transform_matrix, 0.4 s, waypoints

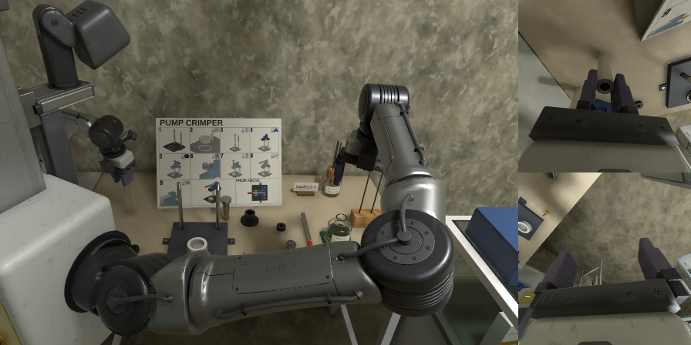R 445 -468 359, 0 0 -100, 0 -100 0, 94. L 462 238 128, 17 0 -98, 0 -100 0, 24. Base. Camera -232 -535 763, 78 35 -52, 44 -90 6
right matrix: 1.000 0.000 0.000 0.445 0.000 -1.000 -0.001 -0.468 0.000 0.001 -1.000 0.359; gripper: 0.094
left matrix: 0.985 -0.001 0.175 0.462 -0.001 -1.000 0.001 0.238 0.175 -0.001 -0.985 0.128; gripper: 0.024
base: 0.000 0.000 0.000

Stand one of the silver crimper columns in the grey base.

right matrix: 1.000 0.000 0.000 0.445 0.000 -1.000 0.000 -0.468 0.000 0.000 -1.000 0.359
left matrix: 0.985 -0.001 0.175 0.461 -0.001 -1.000 0.001 0.140 0.175 -0.002 -0.985 0.248; gripper: 0.000
